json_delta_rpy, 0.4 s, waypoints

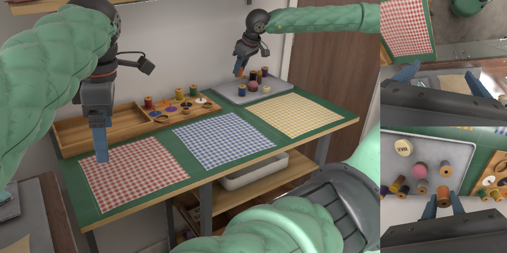R 815 -178 103, 32 11 -94, -33 94 0, 31. L 378 470 253, 3 8 -100, -94 34 0, 110. Base. Camera -142 564 574, 75 -40 -52, -49 -87 -4

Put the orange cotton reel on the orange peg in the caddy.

{"right": {"position": {"x": 31.1, "y": 157.6, "z": -0.2}, "rotation": {"roll": 0.0, "pitch": 0.3, "yaw": -10.1}, "grip": 0.24}, "left": {"position": {"x": 0.0, "y": 0.0, "z": -0.2}, "rotation": {"roll": -0.1, "pitch": 0.0, "yaw": 0.0}}}
